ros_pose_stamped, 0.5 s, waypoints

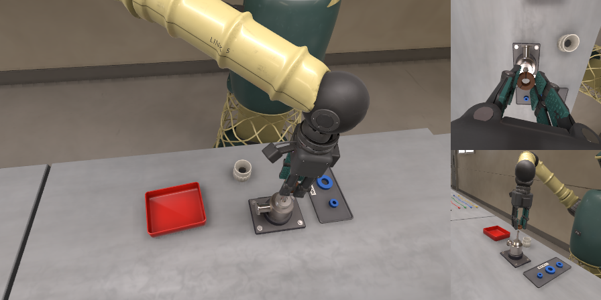R 646 112 1035, 1 1 -100, -99 -14 -1, 30. Base. Camera 931 20 1498, -57 -13 -81, -26 96 4
pose: {position: {x: 0.6457, y: 0.1116, z: 1.0351}, orientation: {x: -0.756, y: 0.655, z: 0.001, w: 0.006}}
gripper: {position: 0.0297}
base: {forward: 0.0000, left: 0.0000, turn_left: 0.000}

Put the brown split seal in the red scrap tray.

pose: {position: {x: 0.6759, y: -0.0114, z: 1.0235}, orientation: {x: -0.567, y: 0.824, z: 0.000, w: 0.006}}
gripper: {position: 0.0015}
